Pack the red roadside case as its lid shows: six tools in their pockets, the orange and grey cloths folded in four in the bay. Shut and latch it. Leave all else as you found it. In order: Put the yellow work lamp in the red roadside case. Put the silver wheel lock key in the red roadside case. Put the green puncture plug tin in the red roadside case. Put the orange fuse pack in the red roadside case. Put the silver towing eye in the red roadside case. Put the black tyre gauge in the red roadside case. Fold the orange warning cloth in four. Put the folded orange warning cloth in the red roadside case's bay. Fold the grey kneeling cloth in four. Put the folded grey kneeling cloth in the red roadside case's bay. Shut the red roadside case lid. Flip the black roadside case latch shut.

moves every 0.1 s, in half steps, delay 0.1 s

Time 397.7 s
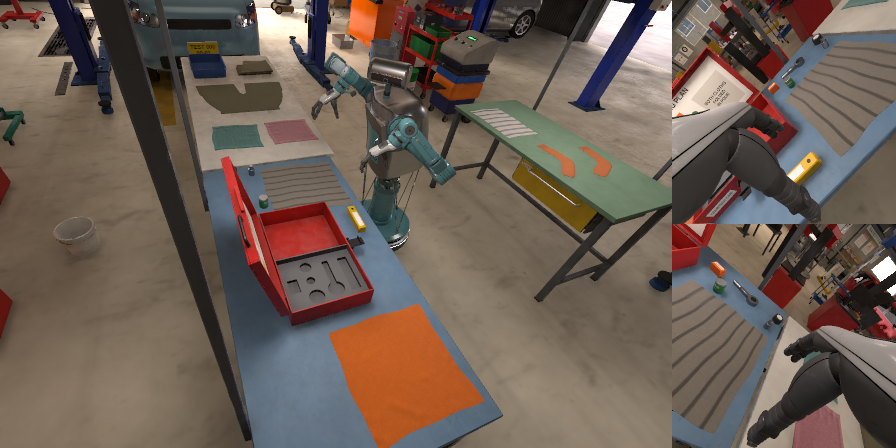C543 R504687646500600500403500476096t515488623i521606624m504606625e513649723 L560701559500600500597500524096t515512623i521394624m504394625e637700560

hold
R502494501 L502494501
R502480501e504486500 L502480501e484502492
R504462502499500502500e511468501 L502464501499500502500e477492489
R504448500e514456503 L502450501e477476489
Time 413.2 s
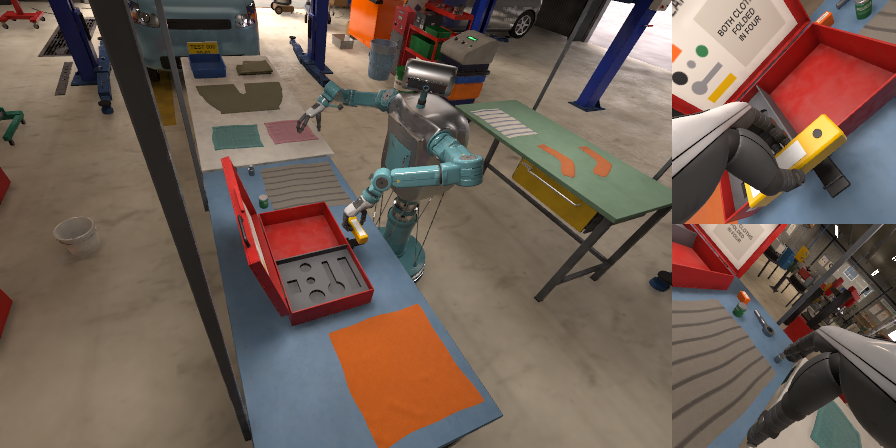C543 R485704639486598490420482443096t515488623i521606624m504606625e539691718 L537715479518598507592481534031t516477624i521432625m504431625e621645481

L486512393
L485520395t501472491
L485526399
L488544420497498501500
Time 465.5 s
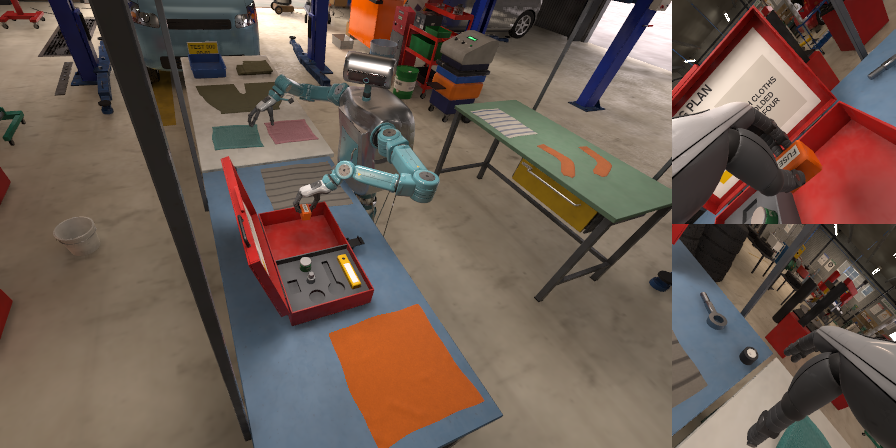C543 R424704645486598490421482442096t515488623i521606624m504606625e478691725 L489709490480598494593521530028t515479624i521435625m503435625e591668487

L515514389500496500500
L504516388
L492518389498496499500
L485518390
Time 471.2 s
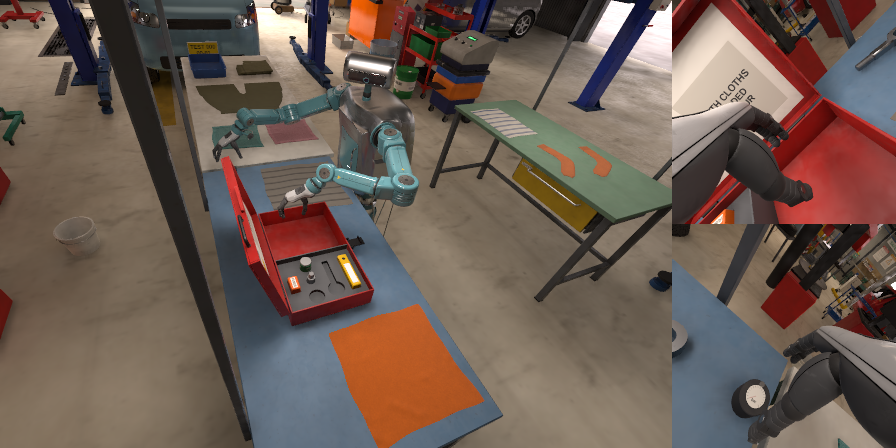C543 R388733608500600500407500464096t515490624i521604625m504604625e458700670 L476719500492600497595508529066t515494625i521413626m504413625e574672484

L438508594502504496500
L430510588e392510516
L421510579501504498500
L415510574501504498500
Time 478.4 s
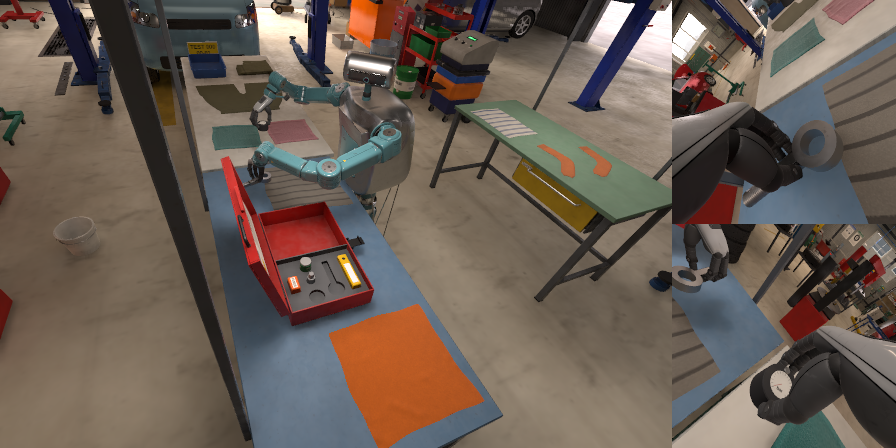C543 R424704645500600500419500441046t516512625i521573625m504573625e471692716 L430731567499600501565501424016t515471624i521441625m503440625e509685518

L534488508500540500500
L534488508501540498500
L532488507501540498500
L532488507500540500500e496494503
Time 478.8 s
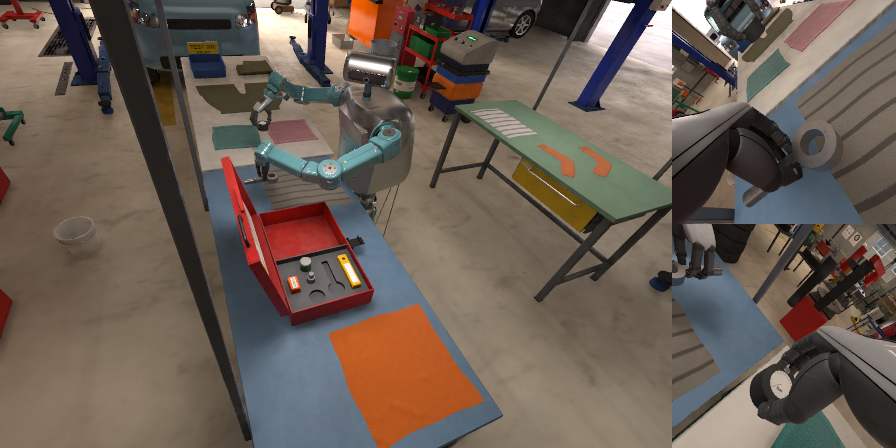C543 R424704645500600500419500441046t516512625i521573625m504573625e471692716 L437729568500600500540500408016t515471624i521441625m503440625e510685518

L532490507500540500500e495492502
L533490505498540499500e494494504
L532490507498540499500e494496508
L532486507500540500500e494494508
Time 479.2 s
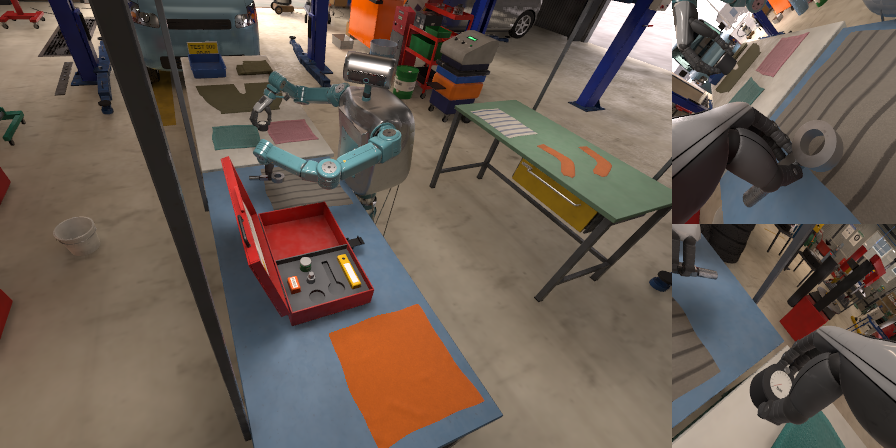C543 R424704645500600500419501441046t516512625i521573625m504573625e470692716 L444727569500600500512500401016t515471624i521441625m503440625e509685518

L532488507500540500500e494494508
L532490507500538500500e492494507
L532490507499538497500
L534488508498540499500
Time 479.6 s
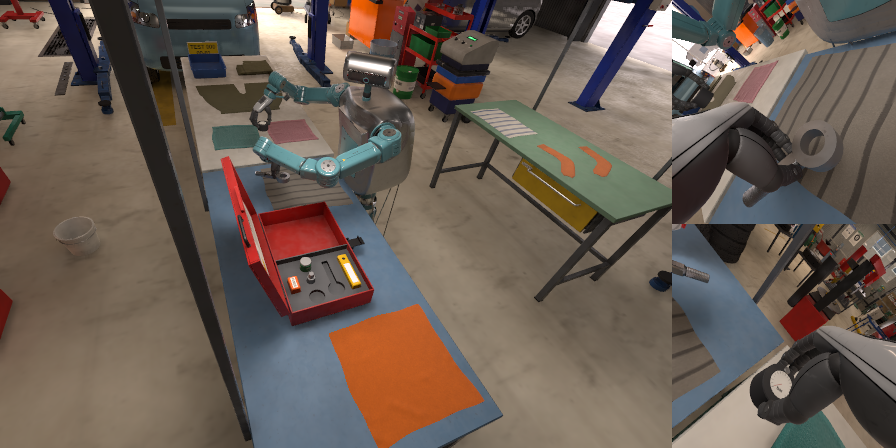C543 R424704645500600500419501441046t516512625i521573625m504573625e470692716 L451726571500600500484500401016t515471624i521441625m503440625e508684520

L534488508500540500500
L532488507500540500500
L533488505500540500500
L532488507500540500500
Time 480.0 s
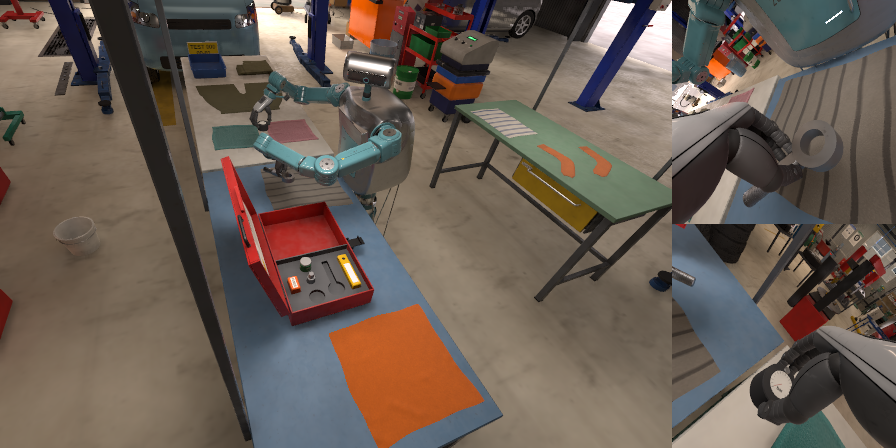C543 R424704645500600500419500441046t516512625i521573625m504573625e470692716 L458724572500600500456500410016t515471624i521441625m503440625e507683521

L532490507499540497500
L532490507499540497500
L530490506500536500500e494484504
L521492503500524500500t502472490i499518493m501510495e498482499
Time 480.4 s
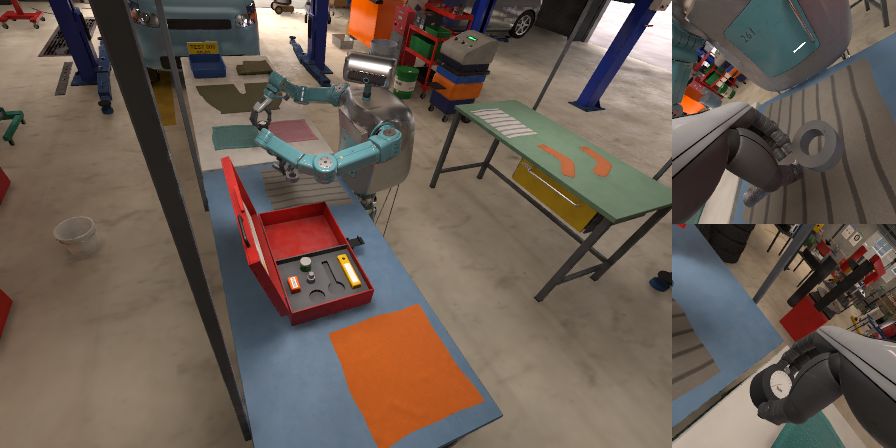C543 R424704645500600500419500441046t516512625i521573625m504573625e470692716 L464722573500600500432500427016t515471624i521441625m503440625e505683524

Le498488499
L502496501
hold
hold
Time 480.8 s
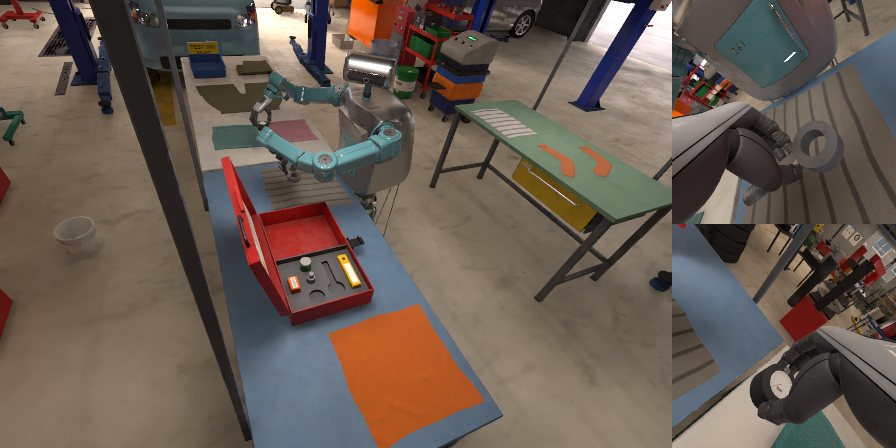C543 R424704645500600500419501441046t516512625i521573625m504573625e470692716 L466722573500600500427500432016t515471624i522441625m504440625e505681524

hold
hold
B500503499
B499508498
B497515496
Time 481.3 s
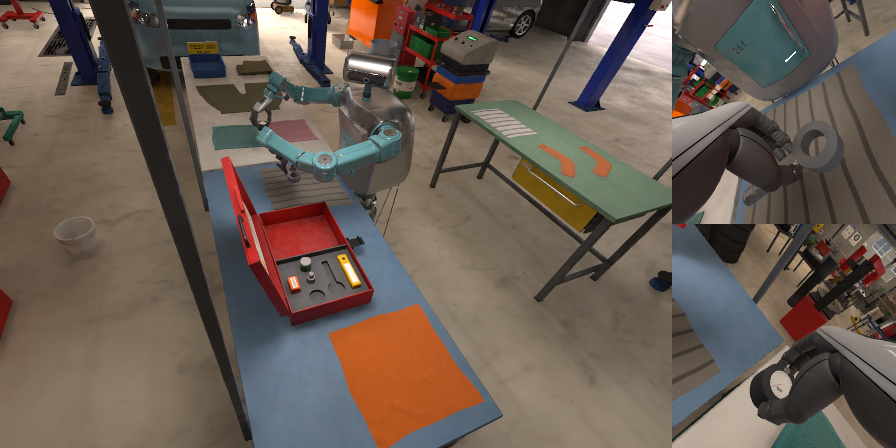C543 R425704645500600500419500441046t516512625i521573625m504573625e471692716 L466722573500600500427500432016t515471624i522441625m504440625e505681523

B496521494
B496526492
B496531491
B495537489
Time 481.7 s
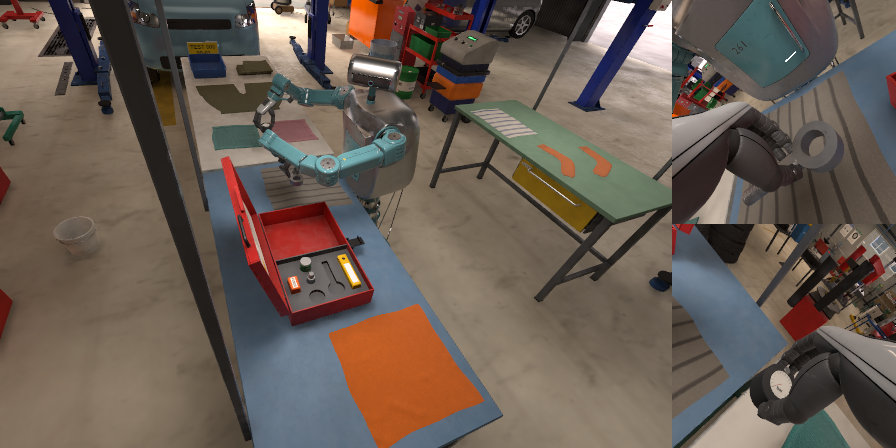C543 R430704639500600500418500443046t516512625i521573625m504573625e477692710 L470722566500600500426500433016t515471624i522441625m504440625e508681517

B494542488
B493547486
B492551485
B492555484
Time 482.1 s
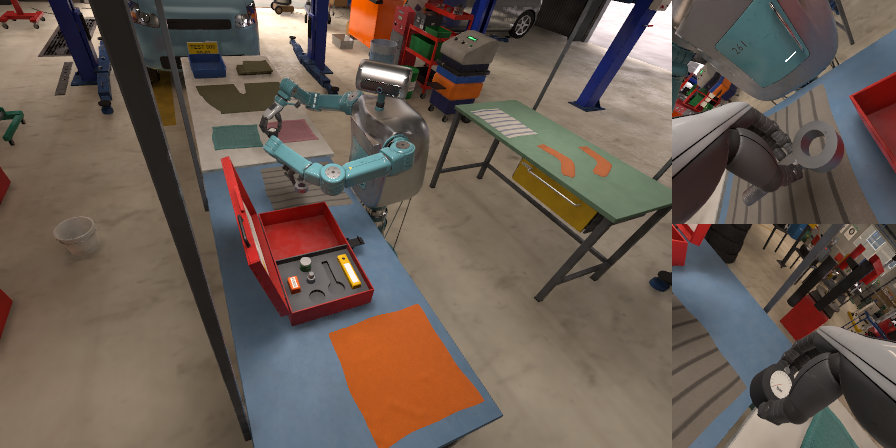C543 R440704627500600500416500446046t516512625i521573625m504573625e489692697 L477722553500600500423500436016t515471624i522441625m504440625e512681504

B492559483
B491563482
B491565481
B490568480
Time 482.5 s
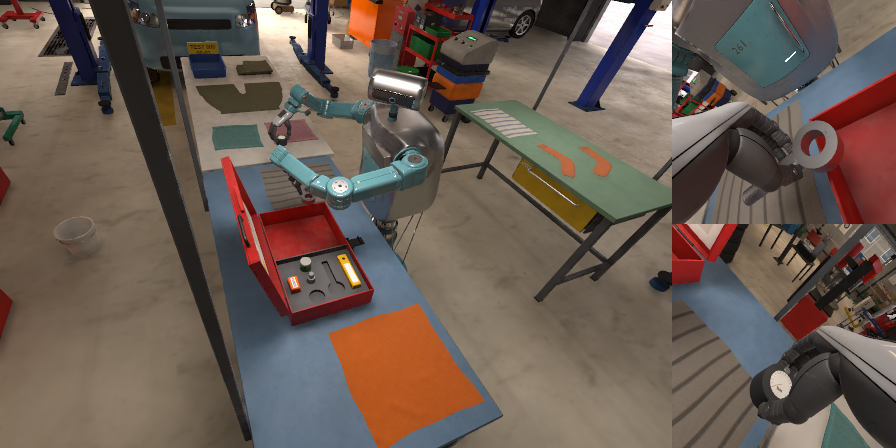C543 R454704611500600500413500451046t516512625i521573625m504573625e505692679 L487722535500600500420500440016t515471624i522441625m504440625e519681484

B490570480
B490571480
B490572479
B490572478
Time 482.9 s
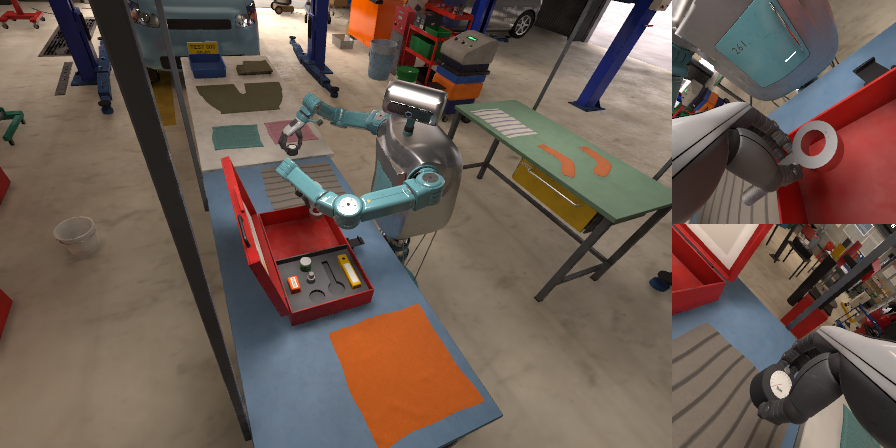C543 R468704590500600500410500456046t516512625i521573625m504573625e523692655 L496722512500600500416500445016t515471624i522441625m504440625e525681460

B490572479
B490572479
B490571479
B490570480
